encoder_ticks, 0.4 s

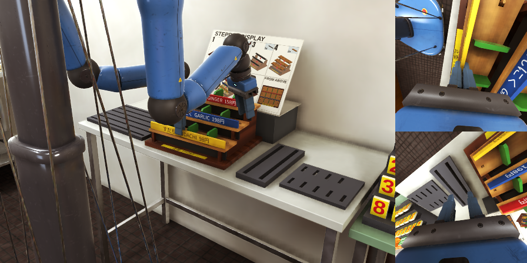R joints 10 -6 121 -5 -103 19, 423 -292 213, 21 -12 -97, 50 86 0, 31. L joints -35 12 79 0 -92 -60, 431 -35 92, 0 0 -100, 100 -9 0, 7. Torso joints 845. Base. Camera -678 -716 636, 81 44 -39, 48 -88 0
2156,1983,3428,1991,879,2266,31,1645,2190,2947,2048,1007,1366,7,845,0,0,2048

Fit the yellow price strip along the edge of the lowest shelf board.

2156,1986,3425,1991,880,2266,71,1646,2190,2939,2050,1014,1364,0,844,0,0,2048
